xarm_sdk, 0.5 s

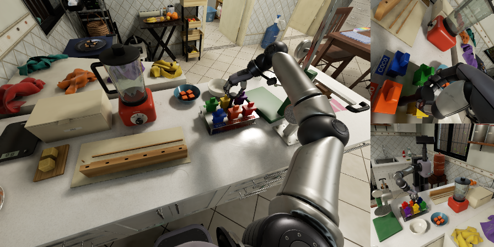R 543 -358 157, -1 -2 -100, 45 89 -2, 23, tips 14 20 104, 21 55 105, 5 56 105, -9 36 47. Base. Head -16 50. Camera 125 -24 563, 61 -18 -77, -28 -96 0
arm.set_servo_cartesian([543.2, -357.6, 157.2, -178.8, 0.2, 153.1])
arm.set_gripper_position(241)
arm.move_thumb(13.7, 20.2, 104.3)
arm.move_index(20.5, 55.3, 105.4)
arm.move_middle(4.8, 56.1, 105.3)
arm.move_ring(-9.1, 36.4, 46.6)
base.move(0.0, 0.0, 0.0)
head.move(-16.2, 50.4)

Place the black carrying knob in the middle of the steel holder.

arm.set_servo_cartesian([543.7, -357.6, 153.3, -178.8, 0.3, 153.1])
arm.set_gripper_position(88)
arm.move_thumb(15.8, 41.8, 97.4)
arm.move_index(18.7, 44.7, 102.3)
arm.move_middle(5.3, 45.7, 101.0)
arm.move_ring(-8.6, 35.9, 47.0)
base.move(-0.1, -0.1, 0.0)
